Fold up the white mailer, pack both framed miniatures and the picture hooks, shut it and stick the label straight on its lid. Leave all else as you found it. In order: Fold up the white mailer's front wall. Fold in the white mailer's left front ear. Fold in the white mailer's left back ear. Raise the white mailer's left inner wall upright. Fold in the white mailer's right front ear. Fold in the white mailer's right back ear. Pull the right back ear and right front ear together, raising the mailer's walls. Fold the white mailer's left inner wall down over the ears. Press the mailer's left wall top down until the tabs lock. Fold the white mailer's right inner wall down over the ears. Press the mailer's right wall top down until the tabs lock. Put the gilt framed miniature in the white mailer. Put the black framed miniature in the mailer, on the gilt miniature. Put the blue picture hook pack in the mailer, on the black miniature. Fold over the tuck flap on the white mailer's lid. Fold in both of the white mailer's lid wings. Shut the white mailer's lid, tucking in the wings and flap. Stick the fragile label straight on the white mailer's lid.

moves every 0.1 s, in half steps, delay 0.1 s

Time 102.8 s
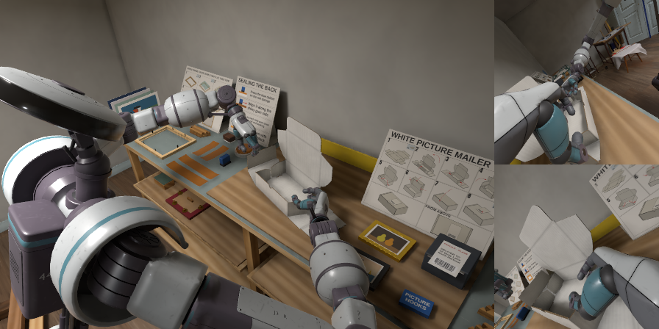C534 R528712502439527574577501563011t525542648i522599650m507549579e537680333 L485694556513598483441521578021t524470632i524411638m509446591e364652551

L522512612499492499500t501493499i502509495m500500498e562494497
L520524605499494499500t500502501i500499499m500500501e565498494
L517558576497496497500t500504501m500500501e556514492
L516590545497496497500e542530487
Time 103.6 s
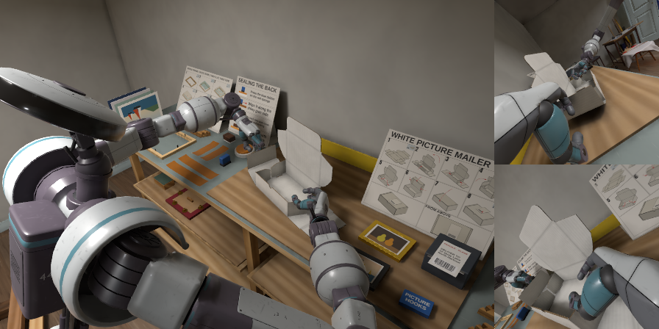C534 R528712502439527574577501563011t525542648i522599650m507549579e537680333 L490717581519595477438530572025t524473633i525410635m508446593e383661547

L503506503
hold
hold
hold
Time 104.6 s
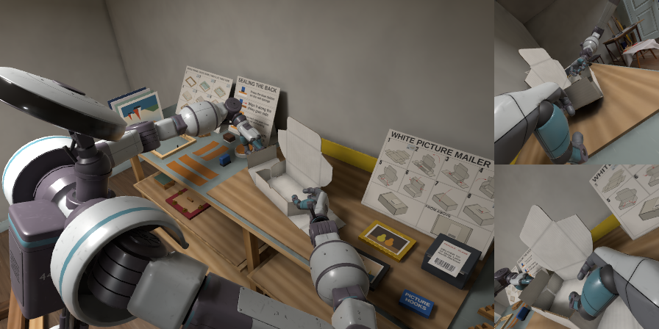C534 R528712502439527574577501563011t525542648i522599650m507549579e537680333 L490718581519596478438529572025t524473633i525410635m508446593e383661547

L519552479496502496500
L524550471485500489500
L523524472477500481500
L519508474472500477500
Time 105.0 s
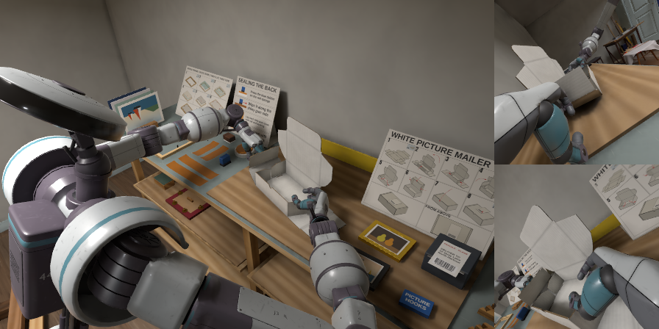C534 R528712502439527574577501563012t525542648i522599650m507549579e537680333 L494725576524593471440538571025t524473633i525410635m508446593e385668544

L519498477472500477500
L518492481472500477500e515526487
L518488481471500476500e516524485
L522480474472500477500e512526484
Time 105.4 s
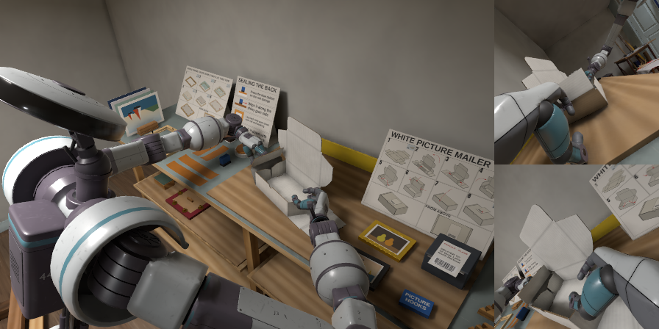C534 R528712502439527574577501563011t525542648i522599650m507549579e537680333 L497723570539580454448560561025t524473633i525411635m508446593e388674540

L525472466477500481500e503532481
L529468459e488532486
L531468455499502499500
L533472452509504508500
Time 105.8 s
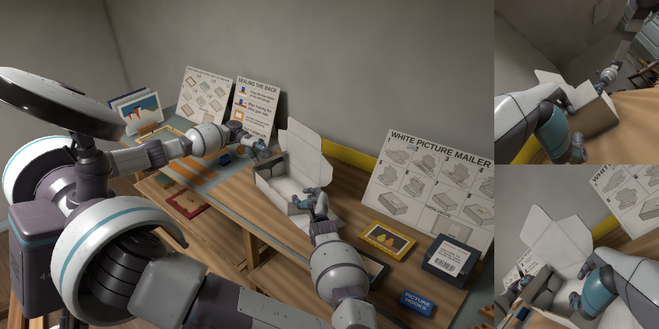C534 R528712502439527574577501563012t525542648i522599650m507549579e537680333 L502716562547569445455573552025t524473633i525411635m508446593e387680538

L535486448518506516500i500499501
L538508453522514517500
L535522467519520515500
L526520483512514508500
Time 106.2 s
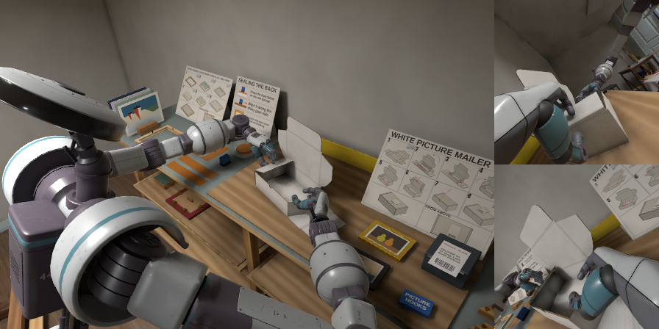C534 R528712502439527574577501563011t525542648i522599650m507549579e537680333 L508714551536579451453561564025t524473633i525410635m508446593e391676539

L514512497504506504500
hold
hold
L506508500512502508500t500499500i500501500e495482509
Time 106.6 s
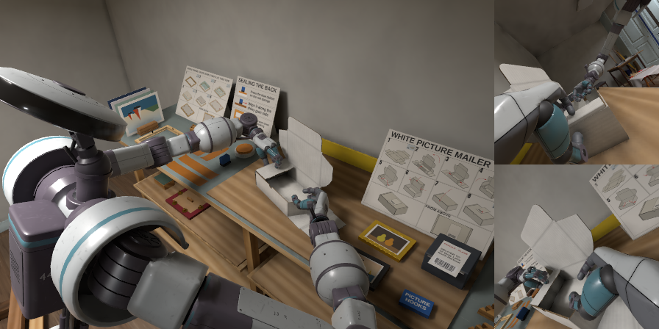C534 R528712502439527574577501563011t525542648i522599650m507549579e537680333 L510715550531582452455557569025t524473633i525410635m508446593e393675538

L507512498526504516500t500496499i500504498m500500499
L507512498533506520500m500500498
L506514500533506520500i500503499m500500497
L506514500533506520500
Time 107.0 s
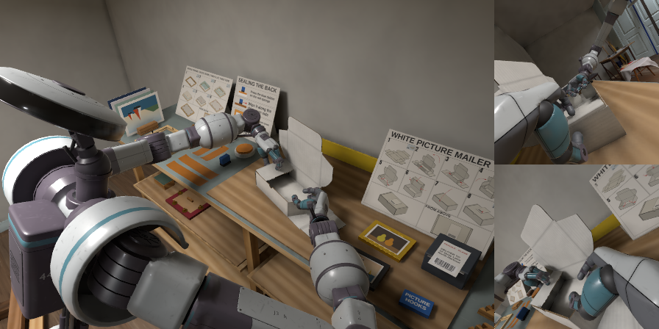C534 R528712502439527574577501563011t525542648i522599650m507549579e537680333 L510717550521592467452539579023t524472633i525412634m508446591e393669541

L506518500535506521500m500500498
L507518498535506521500i500501501e512462511
L507518498533506520500
L506518500533506520500t500498500i500502500
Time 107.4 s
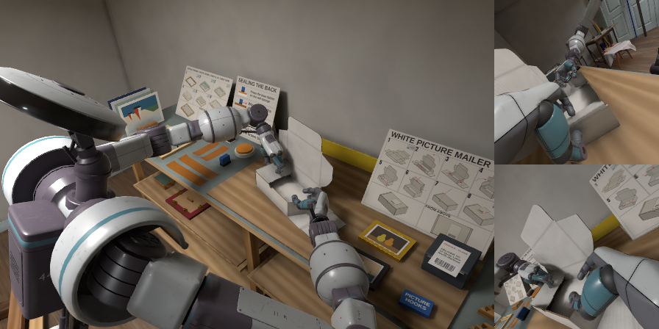C534 R528712502439527574577501563011t525542648i522599650m507549579e537680333 L510719550506599491452511587020t524470632i525413634m508446589e395661543

L504518501533504520500
L506518503535504518500t500497500i500502500
L504518501535506518500i500502501
L503518503535506518500t500497500
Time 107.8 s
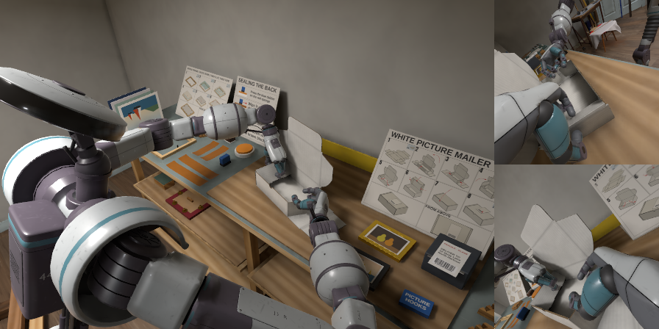C534 R528712502439527574577501563011t525542648i522599650m507549579e537680333 L509722551493599515456483588019t524469632i526415633m508446589e399656544

L503518503533504517500t500496499i500503500m500500499e521472501
L504514501520504510500t501495499i501503500
L506508503507502504500t501494499i501504500
L504508504501500501500t500493498m500500499
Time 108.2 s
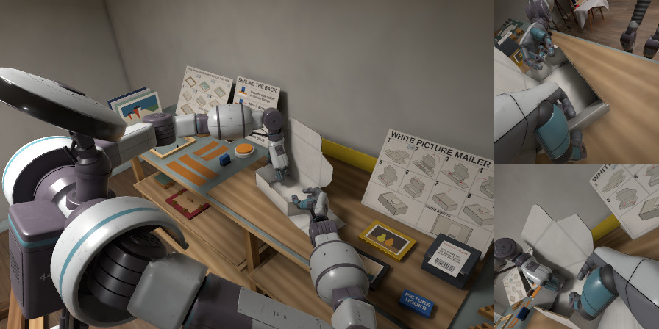C534 R528712502439527574577501563011t525542648i522599650m507549579e537680333 L508723552485593534461463584017t524469633i526417634m508446588e402652544

Lt500493498i500504499
Lt500493498i500505498m500500499
Lt501492498m500500498
Li501506498
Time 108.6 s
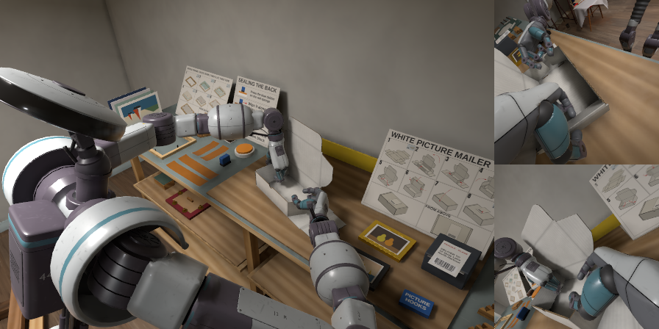C534 R528712502439527574577501563011t525542648i522599650m507549579e537680333 L508723552484593534461463584016t524468633i526417634m508445586e402652544

L504512504t501491497
L506514505i501507498
L506516505t501490497i501508498m500500499
L506518508t500490498i501508498
L506520508
